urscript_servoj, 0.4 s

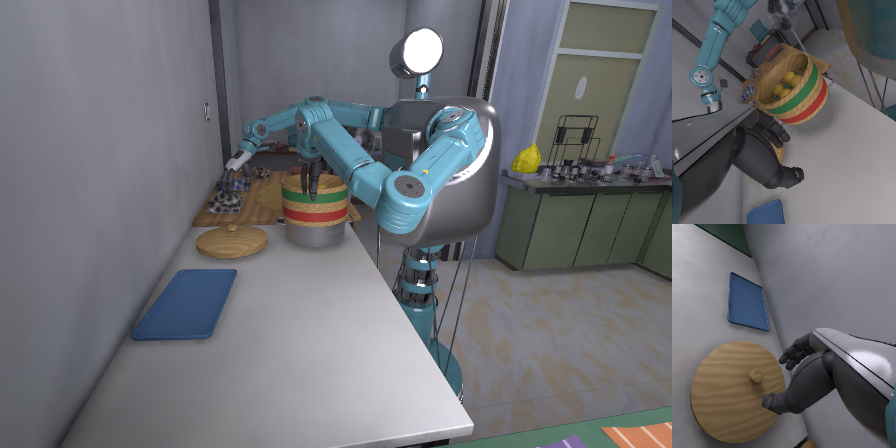R joints 106 31 -113 71 110 -38 -11, 633 -146 970, 0 0 -100, 72 70 0, 52, tips 15 13 125, 21 80 125, 4 81 125. L joints 66 43 -45 117 92 -85 -21, 414 123 1033, 0 0 -100, -8 100 0, 45, tips 15 -17 124, 21 -77 126, 4 -77 125. Torso joints 305. Base. Camera 512 987 1274, -18 -92 -36, -98 18 3
servoj([1.8496, 0.5337, -1.9805, 1.2457, 1.9205, -0.6668, -0.1852]) # right
rq_move(117) # right
set_thumb([0.015, 0.013, 0.125]) # right
set_index([0.021, 0.080, 0.125]) # right
set_middle([0.004, 0.081, 0.125]) # right
servoj([1.1446, 0.7473, -0.7797, 2.0339, 1.5998, -1.4784, -0.3649]) # left
rq_move(137) # left
set_thumb([0.015, -0.017, 0.124]) # left
set_index([0.021, -0.077, 0.126]) # left
set_middle([0.004, -0.077, 0.125]) # left
set_torso([0.305])
set_base([0.000, 0.000, 0.0000])

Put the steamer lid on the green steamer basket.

servoj([1.7373, 0.4119, -1.9704, 1.0763, 1.8943, -0.6129, -0.1619]) # right
set_index([0.021, 0.080, 0.126]) # right
servoj([1.1099, 0.8088, -0.7541, 2.0266, 1.6167, -1.4685, -0.4123]) # left
set_thumb([0.015, -0.017, 0.125]) # left
